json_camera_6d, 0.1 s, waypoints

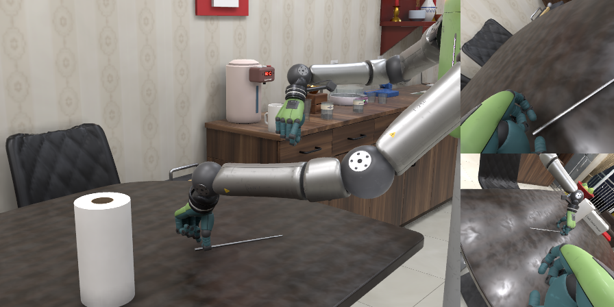R 190 -22 1630, 0 97 22, -33 21 -92, 16, tips 17 25 106, 17 69 107, 6 43 74, -10 40 66, -21 39 59. L -69 219 1299, 0 97 24, 38 22 -90, 15, tips 17 -26 106, 17 -68 108, 6 -43 74, -10 -40 66, -21 -39 59. Camera 522, 0 -97 -23
{"right": {"position": [0.190, -0.022, 1.630], "rotation": [0.946, 0.071, -0.318, -0.326, 0.213, -0.921], "gripper": 0.016, "thumb": [0.017, 0.025, 0.106], "index": [0.017, 0.069, 0.107], "middle": [0.006, 0.043, 0.074], "ring": [-0.010, 0.040, 0.066], "little": [-0.021, 0.039, 0.059]}, "left": {"position": [-0.069, 0.219, 1.299], "rotation": [0.926, -0.091, 0.367, 0.378, 0.217, -0.900], "gripper": 0.015, "thumb": [0.017, -0.026, 0.106], "index": [0.017, -0.068, 0.108], "middle": [0.006, -0.043, 0.074], "ring": [-0.010, -0.040, 0.066], "little": [-0.021, -0.039, 0.059]}}

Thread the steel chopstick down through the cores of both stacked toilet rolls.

{"right": {"position": [0.190, -0.022, 1.629], "rotation": [0.946, 0.071, -0.318, -0.325, 0.213, -0.921], "gripper": 0.016, "thumb": [0.017, 0.025, 0.107], "index": [0.017, 0.068, 0.107], "middle": [0.006, 0.043, 0.074], "ring": [-0.010, 0.040, 0.065], "little": [-0.021, 0.039, 0.059]}, "left": {"position": [-0.067, 0.230, 1.311], "rotation": [0.923, -0.093, 0.375, 0.386, 0.215, -0.897], "gripper": 0.016, "thumb": [0.017, -0.026, 0.106], "index": [0.017, -0.068, 0.108], "middle": [0.006, -0.043, 0.074], "ring": [-0.010, -0.040, 0.066], "little": [-0.021, -0.039, 0.059]}}
